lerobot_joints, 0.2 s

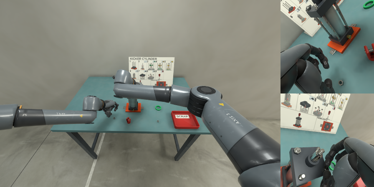R joints 79 20 -78 78 50 -101 120, 635 23 165, 0 0 -100, 69 -73 0, 2, tips 17 30 107, 25 54 109, 6 44 68, -13 40 60. L joints 71 75 -104 114 31 -30 72, 566 193 64, 0 0 -100, -93 37 0, 12, tips 17 -26 108, 26 -66 109, 6 -44 75, -13 -40 66. Torso joints 672. Base. Head 0 42. Camera 134 0 633, 74 0 -67, 0 -100 0
{"right_j1.pos": 79.1, "right_j2.pos": 19.9, "right_j3.pos": -78.4, "right_j4.pos": 78.4, "right_j5.pos": 49.9, "right_j6.pos": -100.7, "right_j7.pos": 119.5, "right_grip.pos": 2, "right_thumb_x.pos": 17.3, "right_thumb_y.pos": 30.4, "right_thumb_z.pos": 107.3, "right_index_x.pos": 24.6, "right_index_y.pos": 54.1, "right_index_z.pos": 109.2, "right_middle_x.pos": 5.6, "right_middle_y.pos": 43.8, "right_middle_z.pos": 68.4, "right_ring_x.pos": -13.2, "right_ring_y.pos": 40.1, "right_ring_z.pos": 60.4, "left_j1.pos": 71.2, "left_j2.pos": 74.8, "left_j3.pos": -103.9, "left_j4.pos": 114.3, "left_j5.pos": 31.4, "left_j6.pos": -29.7, "left_j7.pos": 71.8, "left_grip.pos": 13, "left_thumb_x.pos": 17.2, "left_thumb_y.pos": -26.3, "left_thumb_z.pos": 107.6, "left_index_x.pos": 25.7, "left_index_y.pos": -66.2, "left_index_z.pos": 109.2, "left_middle_x.pos": 5.6, "left_middle_y.pos": -43.7, "left_middle_z.pos": 74.8, "left_ring_x.pos": -13.1, "left_ring_y.pos": -40.1, "left_ring_z.pos": 66.4, "t1.pos": 671.8, "forward.pos": 0.0, "left.pos": 0.0, "turn_left.pos": 0.0, "pan.pos": 0.0, "tilt.pos": 42.0}

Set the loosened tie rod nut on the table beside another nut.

{"right_j1.pos": 78.8, "right_j2.pos": 21.7, "right_j3.pos": -78.8, "right_j4.pos": 80.8, "right_j5.pos": 49.0, "right_j6.pos": -98.6, "right_j7.pos": 116.7, "right_grip.pos": 0, "right_thumb_x.pos": 17.5, "right_thumb_y.pos": 32.4, "right_thumb_z.pos": 106.4, "right_index_x.pos": 24.6, "right_index_y.pos": 49.3, "right_index_z.pos": 106.7, "right_middle_x.pos": 5.6, "right_middle_y.pos": 43.8, "right_middle_z.pos": 66.3, "right_ring_x.pos": -13.2, "right_ring_y.pos": 41.1, "right_ring_z.pos": 58.9, "left_j1.pos": 71.2, "left_j2.pos": 74.9, "left_j3.pos": -103.9, "left_j4.pos": 114.4, "left_j5.pos": 31.4, "left_j6.pos": -29.7, "left_j7.pos": 71.8, "left_grip.pos": 13, "left_thumb_x.pos": 17.1, "left_thumb_y.pos": -26.1, "left_thumb_z.pos": 107.5, "left_index_x.pos": 25.7, "left_index_y.pos": -66.3, "left_index_z.pos": 109.1, "left_middle_x.pos": 5.6, "left_middle_y.pos": -43.7, "left_middle_z.pos": 74.9, "left_ring_x.pos": -13.3, "left_ring_y.pos": -40.4, "left_ring_z.pos": 65.7, "t1.pos": 671.8, "forward.pos": 0.0, "left.pos": 0.0, "turn_left.pos": 0.0, "pan.pos": 0.1, "tilt.pos": 42.0}
